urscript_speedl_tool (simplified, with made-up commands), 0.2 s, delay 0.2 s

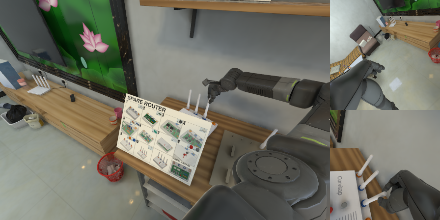R 263 459 616, -1 100 3, -4 -3 100, 5, tips 18 33 124, 16 60 126, 6 45 70, -10 42 62, -22 40 57. L -511 213 -121, 0 100 0, 76 0 -65, 96, tips 15 12 123, 21 -106 124, 4 -106 125, -13 -107 122, -28 -104 102. Base. Head -39 40. Camera 639, 1 66 75, 100 -1 0

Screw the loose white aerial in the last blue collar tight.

right: speedl(in_tool([0.000, 0.002, 0.004, 0.00, 0.00, 0.00]), a=5)
right: rq_move(253)
right: set_thumb([-0.030, 0.022, 0.000])
right: set_index([0.028, -0.022, 0.000])
right: set_middle([0.000, 0.000, 0.000])
right: set_ring([0.000, 0.000, 0.000])
right: set_little([0.000, 0.000, 0.000])
left: speedl(in_tool([0.000, 0.000, 0.000, 0.00, 0.00, 0.00]), a=5)
left: rq_move(0)
left: set_thumb([0.000, 0.000, 0.000])
left: set_index([0.000, 0.000, 0.000])
left: set_middle([0.000, 0.000, 0.000])
left: set_ring([0.000, 0.000, 0.000])
left: set_little([0.000, 0.000, 0.000])
set_base([0.000, 0.000, 0.00])
set_head([0.00, 0.00])
